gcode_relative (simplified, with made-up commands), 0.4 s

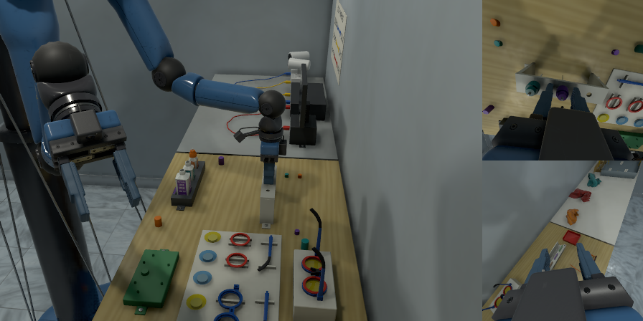R 354 -572 444, 49 -65 -58, -80 -60 0, 54. L 537 66 107, 0 0 -100, 0 -100 0, 37. Base. Camera 575 -1009 766, -10 86 -49, 99 11 0

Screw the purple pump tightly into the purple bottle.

T2 G91 G1 X0.1 Y-0.1 Z0.6 A0.0 B0.0 C0.0 S13.6
